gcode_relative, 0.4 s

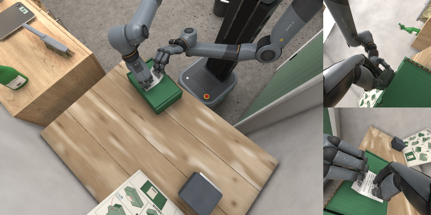R 601 -23 95, -13 -14 -98, 17 97 -16, 10, tips 16 34 123, 25 61 125, 6 59 124, -14 61 121. L 535 -14 111, 80 35 -48, -56 18 -81, 5, tips 18 -37 124, 24 -58 124, 6 -58 125, -13 -54 120. Base. Camera 783 319 754, -20 -27 -94, -76 65 -2

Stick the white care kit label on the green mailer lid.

T1 G91 G1 X0.0 Y0.0 Z0.0 A0.0 B0.0 C0.0 S17.3
T2 G91 G1 X-1.2 Y0.2 Z-0.1 A0.0 B0.0 C0.0 S6.4
T2 M100 (index) 0.3 -3.4 0.0
T2 M100 (middle) 0.0 -3.4 0.0
T2 M100 (ring) -0.2 -2.3 0.0
